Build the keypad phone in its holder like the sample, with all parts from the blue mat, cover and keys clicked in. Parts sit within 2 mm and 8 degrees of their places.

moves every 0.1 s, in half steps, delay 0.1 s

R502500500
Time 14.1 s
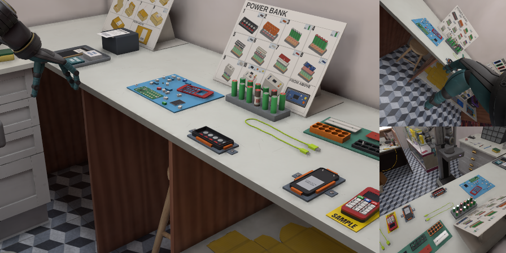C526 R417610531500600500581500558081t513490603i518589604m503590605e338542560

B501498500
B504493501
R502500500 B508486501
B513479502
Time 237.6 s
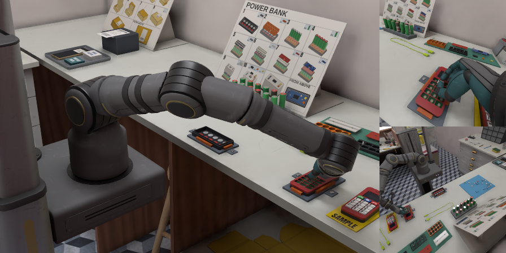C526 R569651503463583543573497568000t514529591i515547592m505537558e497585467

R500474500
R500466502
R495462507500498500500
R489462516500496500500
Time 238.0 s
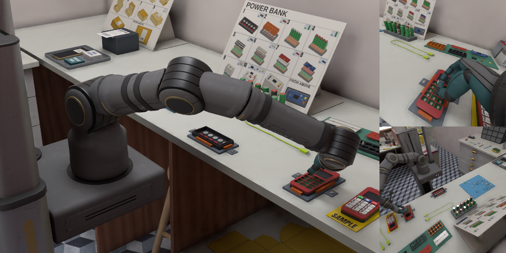C526 R569647503463583543573497568000t514529591i515547592m505537558e496583467

R474470534500492500500
R460480554500488500500
R442490579500484502500t501503499
R427496597500480502500
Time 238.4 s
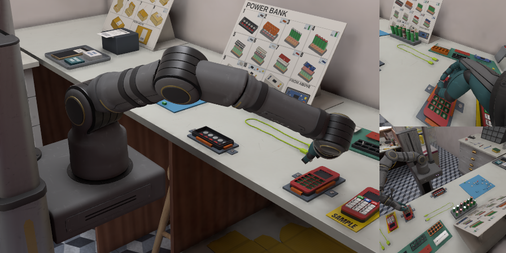C526 R565643508462583541570497571000t514529591i515547592m505537558e494578468

R418496612500478502500
R413498617500476502500
R411498621500476502500
R409500620500476502500
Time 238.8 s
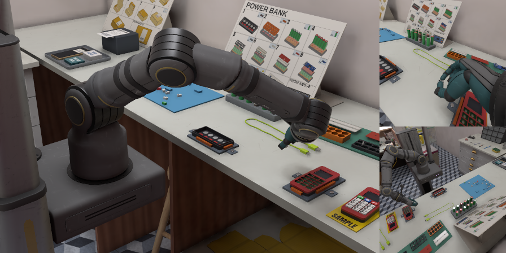C526 R553643525457583536562498578000t514529591i515547592m505537558e491571471

R409500620500476502500e494474525
R409500618500476502500
R411500619500474502500
R411498619500476500500
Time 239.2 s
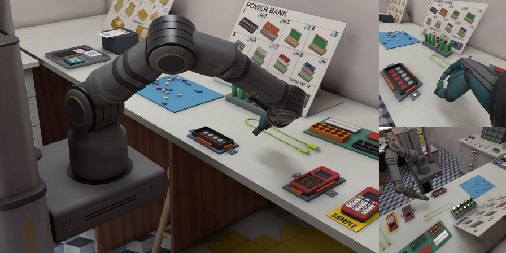C526 R539643543452582530551499586000t514529591i515547592m505537558e490566475

R411498621500476500500
R409498620500476500500
R409500620498476502500
R409500620498476502500
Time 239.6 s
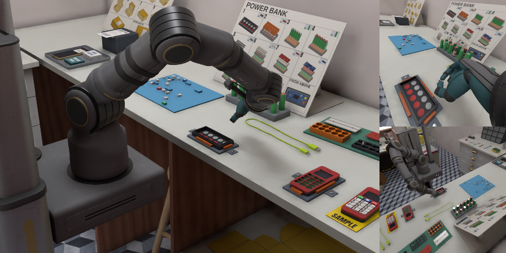C526 R525643562448582523540499592000t514529591i515547592m505536558e491564482

R411500619498476502500
R409498618500476500500
R409498618500476500500
R409498618500476500500
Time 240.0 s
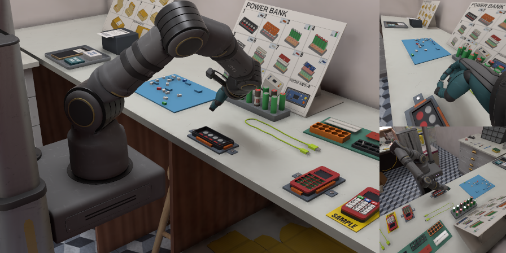C526 R511643580445582515527501596000t515529591i515547592m505536558e494563491

R411500619500476500500
R411502619500476502500
R414508615500478502500
R419518606500480500500
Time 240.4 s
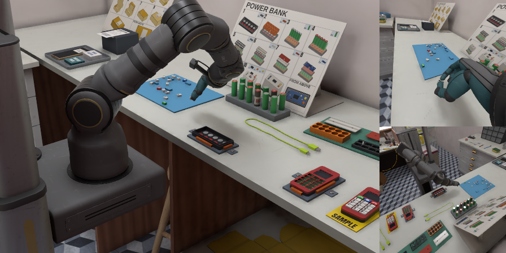C526 R497643598443582507514501599000t515529591i515547592m505536558e497565504

R432532588500484500500
R448542566500486500500
R468550543
R484550524
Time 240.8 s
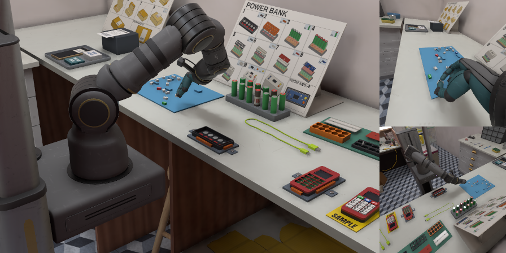C526 R486648611442582501505502600000t515529591i515547592m505536558e498570518

R492544509
R498534502
R500522500
R502514500
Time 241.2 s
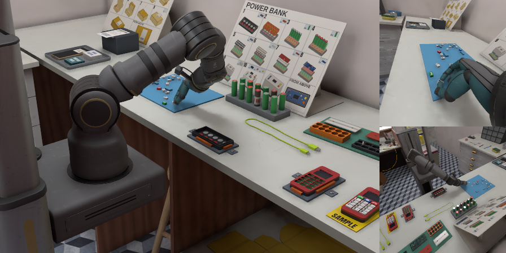C526 R485654613442582501504502600000t515529591i515547592m505536558e500575522

R502510500
R500508498
R500506498
hold
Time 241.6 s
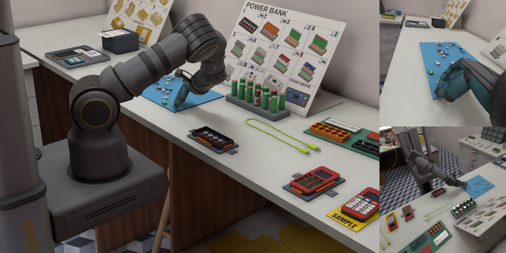C526 R485656614442582501504502600000t515529591i515547592m505536558e501577522

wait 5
R502500498
hold
hold
Rt500502499i500499499
R502500500t501500500i500499500
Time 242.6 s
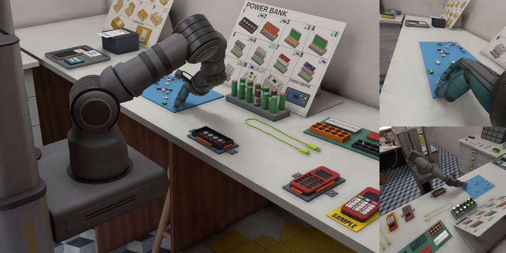C526 R485657613442582501504502600000t515529591i515547592m505536558e501577522

Rt500499500i500501500
Rt500498500i500502500
R502496498t500497500i500503500
R500494498t500496500i499506500m500500502
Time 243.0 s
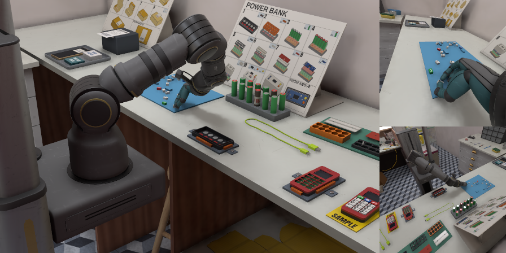C526 R485657613442582501504502600002t515528591i516548592m505536558e501577522

R500490498t500498500m500500503
R500488500500502500500m500500504
R498482502500512498500m500500502
R491480503501526496500i500501500m500500502
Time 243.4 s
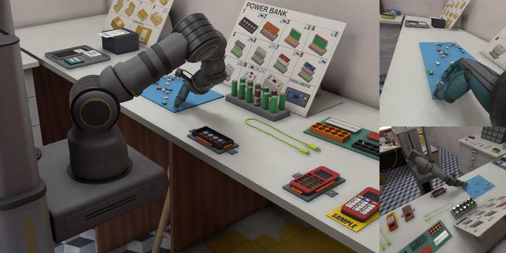C526 R485655613443582501504502600007t515525591i515553592m505536561e501576522

R483480503499546494500
R477484504499564492500
R471490503497584491500
R467496505498594489500
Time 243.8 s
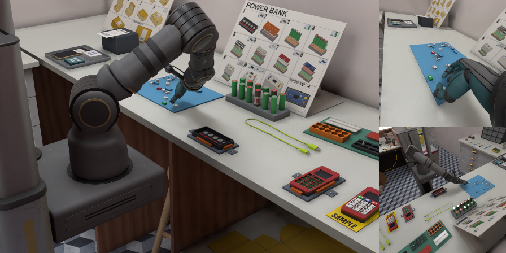C526 R483653615447584515528501596008t515525591i515554592m505536562e498570519

R467500503496594489500
R471500501496584489500
R480500501495566491500
R488500500497546493500
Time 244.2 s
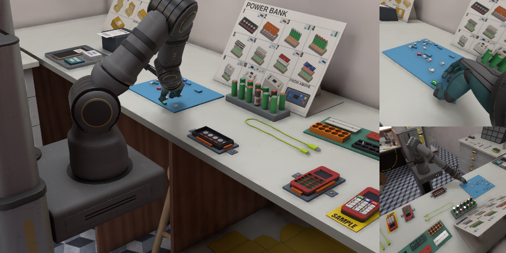C526 R478653616463586535570501572008t515525591i515554592m505536562e488561522

R494500499
R496500499498512498500
hold
R500498500500502500500
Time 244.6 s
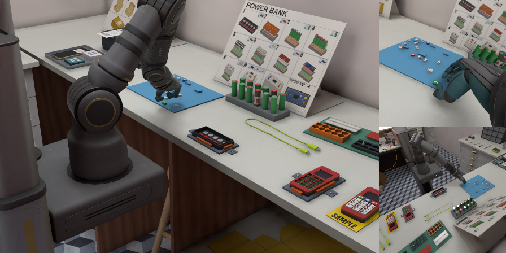C526 R477653616471587539580500560008t515525591i515554592m505536562e483558526

hold
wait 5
R501504506500498500500
R500508512
R497514516
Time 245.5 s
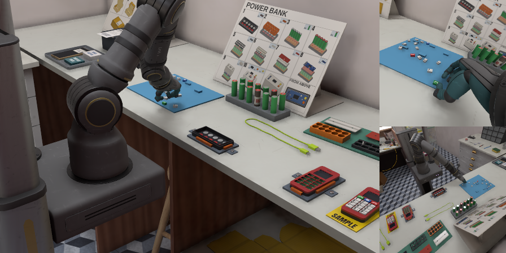C526 R477653617471587539580500560008t515525591i515554592m505536562e482558526

R498518514500498500500
R498518510
R501516504
R500512502
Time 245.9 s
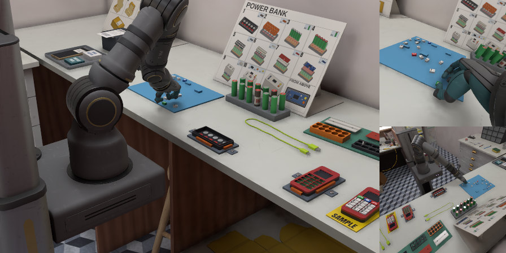C526 R477655619471588539579500561008t515525591i515554592m505536562e484560529

hold
hold
hold
hold
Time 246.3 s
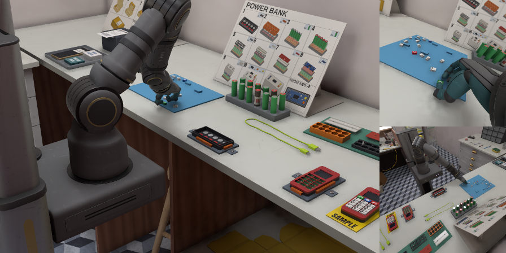C526 R477657619471588538579500561008t515525591i515554592m505536562e485562530

Rt500505500i501495500
hold
Ri500495500
Ri500495500
Rt500502500i500495500
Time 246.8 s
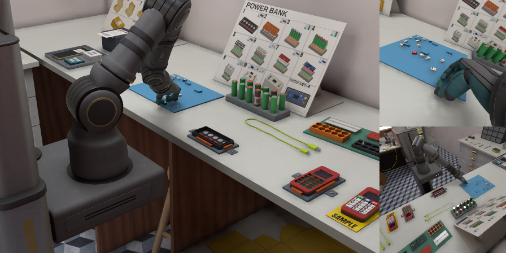C526 R477657619471588538579500561000t515530591i515549592m505536562e485562530

Rt500503500i501495500
Rt500500498i500498498m500500499
Rt500501498m500500498
Rm500500497
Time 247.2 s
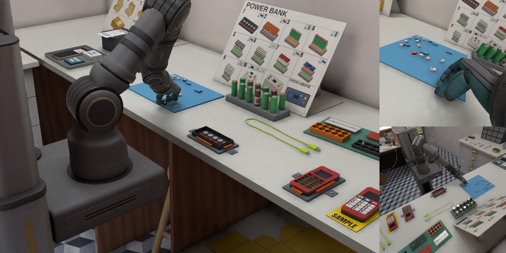C526 R477657619471588538579500561000t515529591i515547592m505536562e485562529

Rt501504499i501496499m500500497
hold
hold
hold
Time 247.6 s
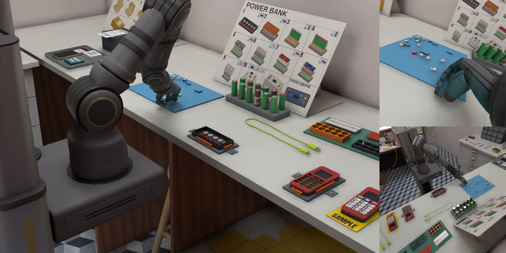C526 R477657619471588539579500561000t515529591i516547592m505536559e485562530

R502498498m500500499
R502494500
R502488500
R500480500
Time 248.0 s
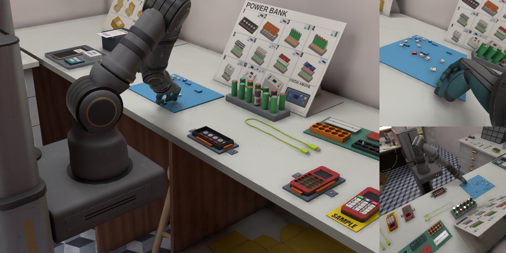C526 R477657619471588539579500561000t515529591i516546593m506536558e485562529

R502468498
R505458495
R515450482
R528446468498500502500
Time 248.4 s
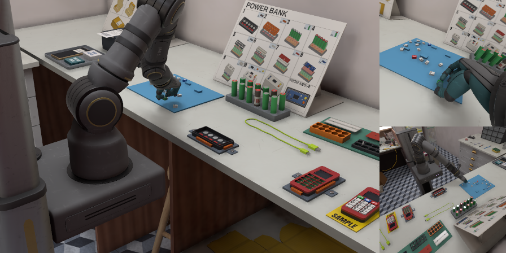C526 R477652619471587539579500561000t515529591i516546593m506536558e482558528

R547448447
R567456428496502501500
R582470410496502501500
R592484398494502501500
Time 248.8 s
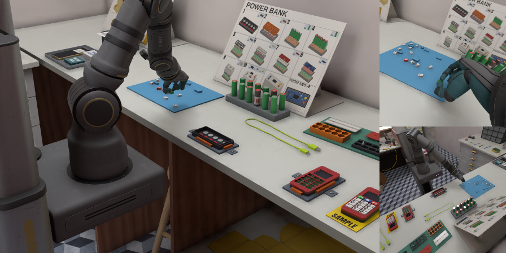C526 R484644611471588538580501561000t515529591i516546593m506536558e475551520

R598494391
R598498387494500501500
R598500387494500501500
R598500387
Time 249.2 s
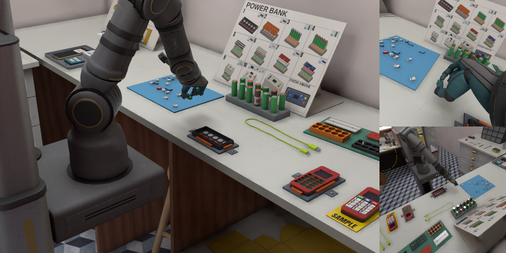C526 R499643595470589536580503560000t515529591i516546593m506536558e475548507

R600500387494502501500
R600500387
R598500387493502503500e499508445
R597500385e498508451
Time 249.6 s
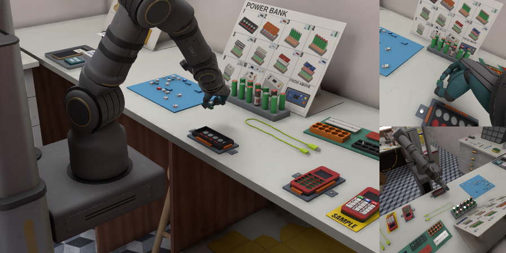C526 R514643577470589533580504560000t515529591i516546593m506536558e477550495

R597500385493502503500e499508459
R597498385e504512462
R597500385494502501500e510514465
R595500384
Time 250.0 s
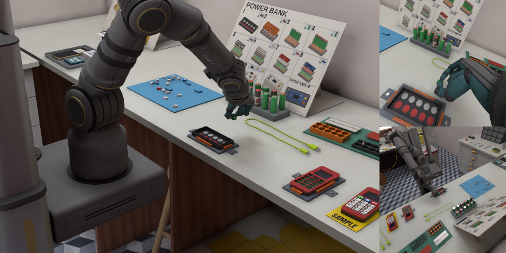C526 R529643559469590531581507559000t515529591i516546593m506536558e477551487

R593500384494502501500
R593500382494502501500
R593500382494502501500
R593500382494502501500
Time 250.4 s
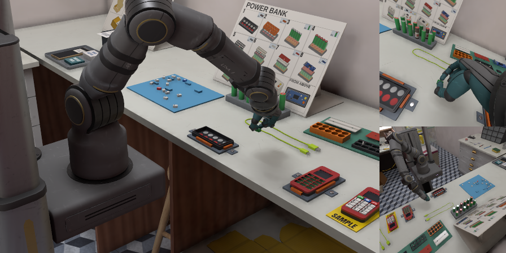C526 R543643541469591529581509558000t515529591i516546593m506536558e480554482

R593500384494502501500
R591502384494502501500
R588504387494502501500
R581510394
